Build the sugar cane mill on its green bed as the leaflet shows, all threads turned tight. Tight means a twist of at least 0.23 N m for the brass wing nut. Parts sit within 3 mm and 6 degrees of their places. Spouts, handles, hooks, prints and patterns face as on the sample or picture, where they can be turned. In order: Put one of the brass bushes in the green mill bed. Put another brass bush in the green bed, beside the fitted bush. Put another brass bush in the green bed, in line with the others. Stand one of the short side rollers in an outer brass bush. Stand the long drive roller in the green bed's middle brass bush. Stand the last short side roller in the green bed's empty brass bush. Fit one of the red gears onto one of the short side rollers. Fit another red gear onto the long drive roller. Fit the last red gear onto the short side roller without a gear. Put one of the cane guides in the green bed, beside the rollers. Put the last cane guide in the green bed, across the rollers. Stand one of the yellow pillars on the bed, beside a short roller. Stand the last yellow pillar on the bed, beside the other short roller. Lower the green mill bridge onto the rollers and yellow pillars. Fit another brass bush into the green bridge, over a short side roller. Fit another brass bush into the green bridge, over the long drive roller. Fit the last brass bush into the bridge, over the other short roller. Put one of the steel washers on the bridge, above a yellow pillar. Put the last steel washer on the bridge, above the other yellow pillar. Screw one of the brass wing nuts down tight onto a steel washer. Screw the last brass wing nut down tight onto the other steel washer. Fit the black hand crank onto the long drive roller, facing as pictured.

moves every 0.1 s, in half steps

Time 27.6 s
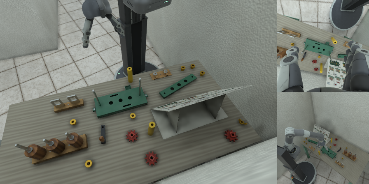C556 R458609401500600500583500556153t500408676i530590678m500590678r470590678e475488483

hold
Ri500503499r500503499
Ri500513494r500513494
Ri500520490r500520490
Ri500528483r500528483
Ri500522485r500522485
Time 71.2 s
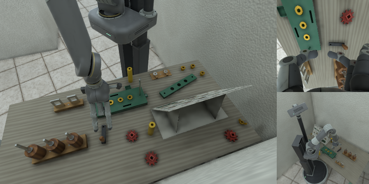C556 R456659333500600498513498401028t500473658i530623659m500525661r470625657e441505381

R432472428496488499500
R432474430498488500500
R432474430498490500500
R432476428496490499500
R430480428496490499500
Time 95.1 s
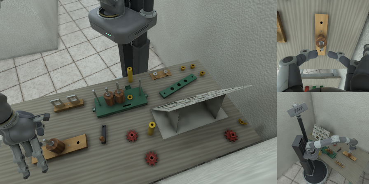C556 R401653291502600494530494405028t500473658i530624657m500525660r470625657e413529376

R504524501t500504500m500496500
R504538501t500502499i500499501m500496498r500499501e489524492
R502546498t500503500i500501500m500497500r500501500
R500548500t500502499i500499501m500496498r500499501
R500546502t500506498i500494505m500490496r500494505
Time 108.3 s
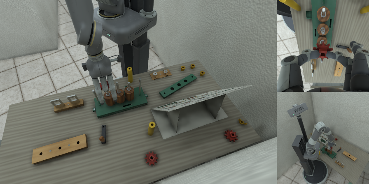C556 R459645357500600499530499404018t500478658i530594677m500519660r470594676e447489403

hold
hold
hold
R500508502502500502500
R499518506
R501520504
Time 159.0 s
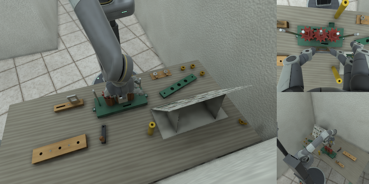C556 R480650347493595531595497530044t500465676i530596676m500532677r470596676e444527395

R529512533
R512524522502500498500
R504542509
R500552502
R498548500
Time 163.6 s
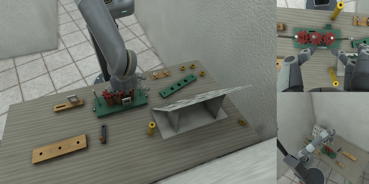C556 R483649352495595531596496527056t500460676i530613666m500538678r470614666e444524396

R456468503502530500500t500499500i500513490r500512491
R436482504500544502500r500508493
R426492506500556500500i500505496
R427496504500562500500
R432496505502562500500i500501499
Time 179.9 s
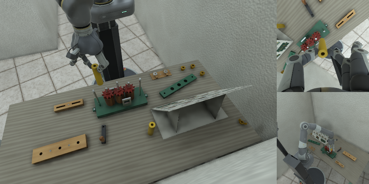C556 R451619360495600503412494547025t500474675i530603674m500522677r470604673e490499436

R457470449500512500500m500484495r500499500
R470490463500508500500r500495503
R484506479r500493503
R494510491498502500500
R500508498
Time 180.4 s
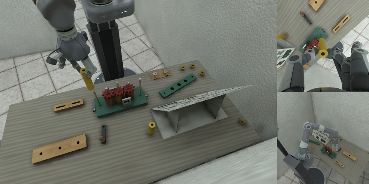C556 R443616351495600503416494553025t500474675i530603674m500522678r470597675e487503428

R500504502r500497501
hold
hold
hold
hold
R500508500502500500500
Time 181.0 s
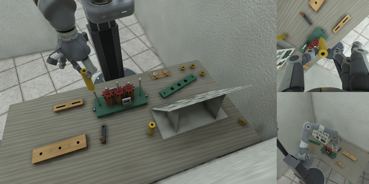C556 R443617352495600503416494554025t500474675i530603674m500522678r470595676e488503428

R500518500
R500520500
R500518500
R500516502
R500516500
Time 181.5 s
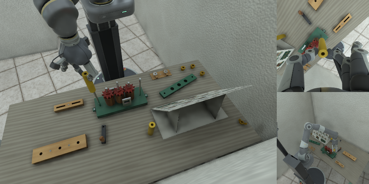C556 R443622352495600504416494554025t500474675i530603674m500522678r470595676e488505425

R500520500
R500528500
R500542500
R500556500
R500570500
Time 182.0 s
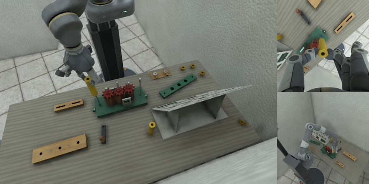C556 R443631352495600504416494553025t500474675i530602674m500522678r470595676e489510420

R500578500
R498580500
R500580500
R500572500
R500560500
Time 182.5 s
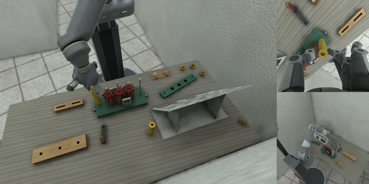C556 R443652352495600504416494553025t500474675i530602674m500523678r470594676e490521410

R500544500
R500532500
R500522500500500498500
R500514500
R500506500
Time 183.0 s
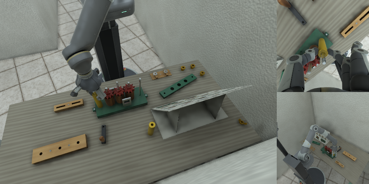C556 R443663352496600504416494553025t500474675i530602674m500523678r470594676e489526406

hold
hold
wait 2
Rt500505498i500503498m500491497
R500496500t500501500i500501500m500499500
R500486500t500498500m500501500
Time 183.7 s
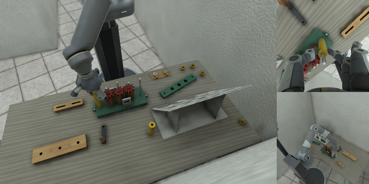C556 R443663352496600504416494553026t500474675i530602674m500523678r470594676e489526407

R500470500t500497500m500503500
R500450500t500496500m500503500
R502432500t500500499m500501500r500502499
R506420497t500494500i500511493m500506500r500514492
R515416493i500512492m500506500r500520489
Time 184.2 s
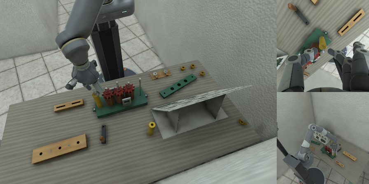C556 R444648351496600503416495553033t500471675i530605672m500527678r470598674e490517414

R528434484r500518490
R542460477i500511491r500513491
R561490468i500509492r500511491
R573512459i500509492r500509493
R583524455502504500500i500509492r500506495
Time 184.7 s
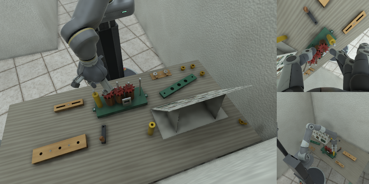C556 R458639344496600504416494553043t500466675i530618663m500532678r470622659e495517417

R586526452502510498500i500507494
R589528454504512497500i500503497
R589526454503514495500i500504496r500504496
R588526452501516496500r500505496
R586526452503518495500i500503497
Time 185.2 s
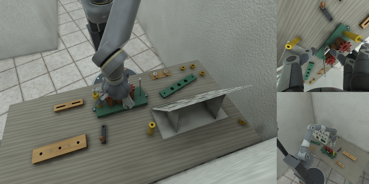C556 R480645333498600508422494562043t500466675i530621661m500532678r470620661e503532412

R588528452503518493500i500503497r500504496
R586528452501518494500r500501499
R584528453501518494500i500503497
R584530453501516494500
R577532454501512494500i500503497
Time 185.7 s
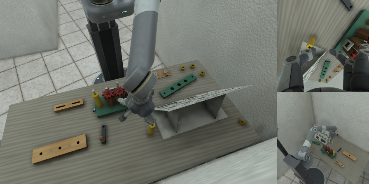C556 R504653320503599511433494574043t500466675i530619662m500532678r470625657e504551404

R566532461501510496500i500503497
R542528475499506496500i500506494
R522524488
R507512495497502496500
R500504498
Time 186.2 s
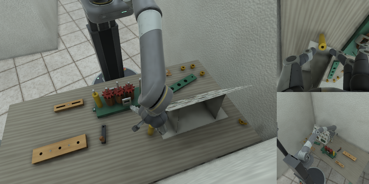C556 R517661313506599512438495578043t500466675i530618662m500532678r470624657e501563399

hold
hold
hold
hold
R500508500
R498520500500500502500t500502501m500498500
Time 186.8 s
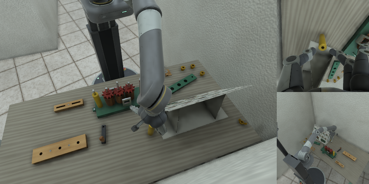C556 R517662313507599511439496579043t500466675i530619662m500532678r470624657e501563399

R498532500t500502500i500505495m500495499r500499501
R500536498t500502500i500506495m500498500r500500499
R500530500t500504499i500505496m500493498r500499501
R500520500t500504500i500505495m500497500r500501499
R500512500t500511500m500490500
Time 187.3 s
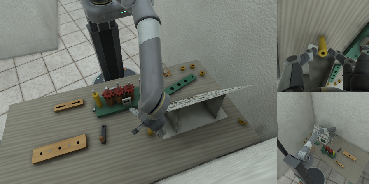C556 R517669313506599511439495579035t500469675i530623659m500527677r470624657e500569397

Rt500500501m500501500
Rt500504499i500499501m500494498r500498502
Rt500506497i500495505m500488495r500493506
Rt500510496i500493506m500483495
Ri500492506m500485496r500492506
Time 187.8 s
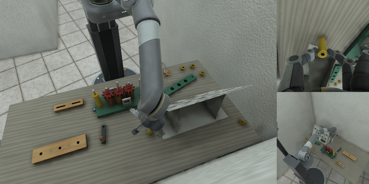C556 R517670313506599511439495579026t500473675i530620661m500522676r470619662e500569397

R500498500t500510497i500492506r500492506
R500484500i500492506m500485495r500492506
R500466502i500492505r500492505
R499442506i500492505r500492505
R496422513i500492505r500492505e520448520
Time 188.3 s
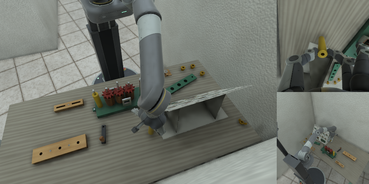C556 R517663313506599511439495579026t500473675i530607670m500522677r470607670e501564399

R493408526i500492505r500492505e525428532
R490404541i500492504r500493504e525412542
R486406556502494500500e525406552
R483414567502490502500e522408559
R481426577500486502500i500496501
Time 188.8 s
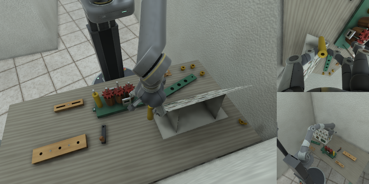C556 R514639325507599511436496577026t500473675i530598675m500522677r470599675e508540412

R480434585500482502500
R477440590503480504500
R475448592503478504500
R476452596502476502500
R476454596502478502500
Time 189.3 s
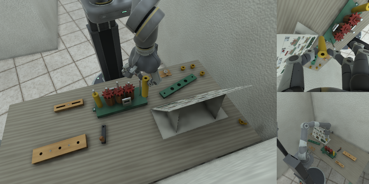C556 R508623350504599511422496563026t500473675i530594676m500522677r470599675e509515433

R475458592501480504500
R478468584501484504500
R484482564502490502500
R490496541502494502500
R495506517
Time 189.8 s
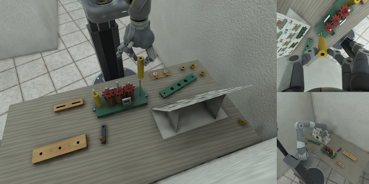C556 R502616370502599511415496553026t500473675i530594676m500522677r470599675e503501450

R499508504
hold
hold
R500500500
hold
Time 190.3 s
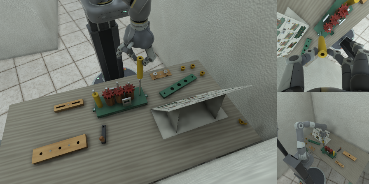C556 R502617370501599511415495553026t500473675i530594676m500522677r470599675e503501449

hold
hold
R500508500502500500500
R502516500504500499500
R502518500
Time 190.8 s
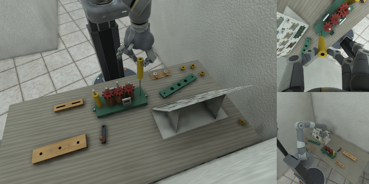C556 R503619370501599513415494553026t500473675i530594676m500522677r470599675e504503448

R500516500502500500500
R498516502
R500516500
R500522500
R500530500
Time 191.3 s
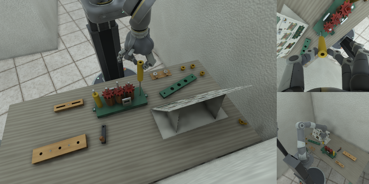C556 R503624371501599514415494552026t500473675i530594676m500522677r470599675e506505446

R500542500
R500556500
R500570500
R500578500
R498580500498500500500
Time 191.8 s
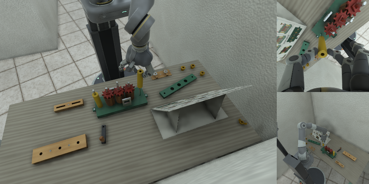C556 R503639371501599514415494552026t500473675i530594676m500522677r470599675e511513439

R500578500
R500572500
R500560500
R500544500
R500532500
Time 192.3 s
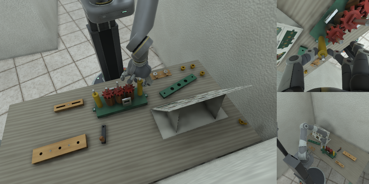C556 R503659371501599514415494552026t500474675i530594676m500522677r470599675e515524432

R500520500
R500514500
hold
hold
hold
